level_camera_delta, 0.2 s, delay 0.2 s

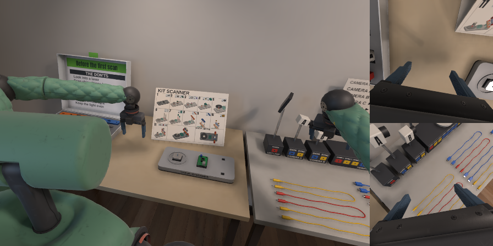R 595 424 646, 41 88 24, 71 -14 -69, 110. L -230 579 865, 0 100 0, 98 0 -21, 96. Base. Camera 679, 3 50 86, 100 -6 0

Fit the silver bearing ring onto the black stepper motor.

R500500500 L401501534500500501500 B500500500
